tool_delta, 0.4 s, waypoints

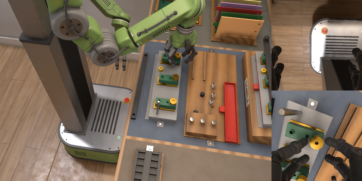R 165 800 695, 0 100 0, 98 0 21, 31, tips 18 -24 147, 18 23 147, -18 23 146, -18 -23 147. L -74 1090 955, 0 100 0, -16 0 -99, 126, tips 18 74 147, 18 -74 147, -18 -74 147, -18 74 147. Base. Camera 1692, -1 83 56, 100 1 0

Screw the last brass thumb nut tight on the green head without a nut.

R507515500500500388499t500500500i500499500m500500500r500500499 L500500500 B500500500
